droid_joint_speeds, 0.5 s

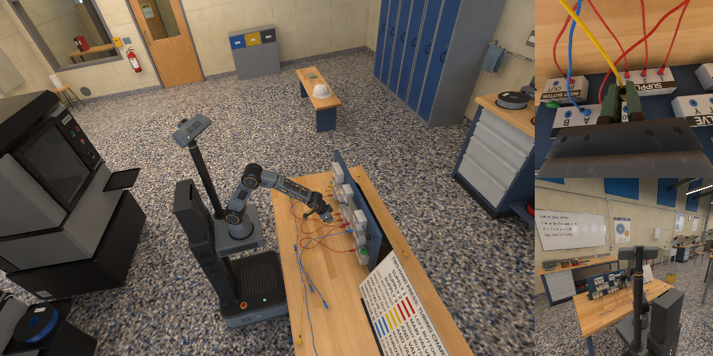R joints 21 23 102 15 34 -33, 556 -159 161, 40 1 -92, -1 100 0, 12. Torso joints 462. Base. Camera 216 -1064 1327, 4 76 -65, 97 -19 -15

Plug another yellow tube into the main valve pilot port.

[-0.06, 0.26, -0.41, -0.18, 0.11, 0.38, 1.00, 0.000, 0.000, 0.000, 0.000]
